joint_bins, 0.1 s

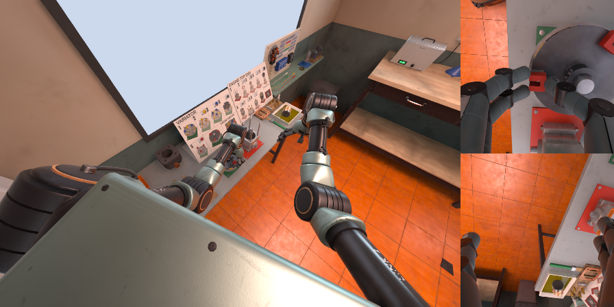R joints 46 -20 60 -14 -101 -78, 637 -63 291, 9 2 -100, 2 100 2, 126, tips 0 -75 146, 12 74 147, -12 74 147. L joints 22 -6 70 -6 -94 -106, 529 189 116, -4 0 -100, 31 95 -1, 15, tips 0 16 144, 12 -16 146, -12 -15 145. Torso joints 904. Base. Camera 120 30 854, 51 23 -83, 41 -91 0

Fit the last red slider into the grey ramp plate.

128 128 128 128 128 128 255 128 128 128 128 128 128 128 128 128 129 128 125 128 131 128 1 128 128 128 128 128 128 128 128 128 128 128 128 128
